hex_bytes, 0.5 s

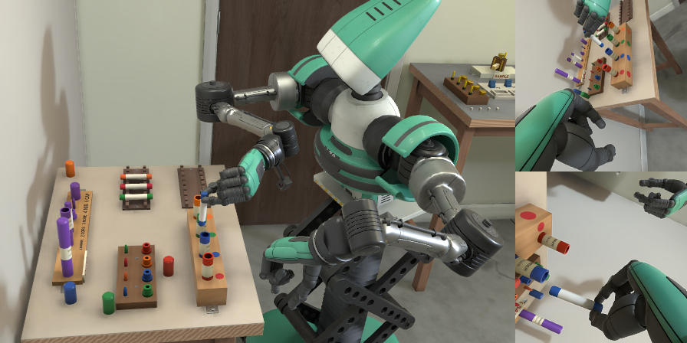R -45 653 982, -94 30 -19, 19 -1 -98, 2, tips 16 34 124, 17 58 125, 7 45 64, -10 43 57, -22 41 52. L 103 656 713, -14 98 -11, 66 1 -75, 14, tips 15 -26 125, 15 -67 126, 6 -43 74, -10 -40 66, -22 -39 59. Base. Camera 843, 5 51 86, 100 -9 0

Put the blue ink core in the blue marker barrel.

8508547EB7FB7BC801FEF7F47AA8187EF85581B8017F182A8067FA8118067F3814800800800800800800DA7800800800800800800800800800800800800800800800800800800
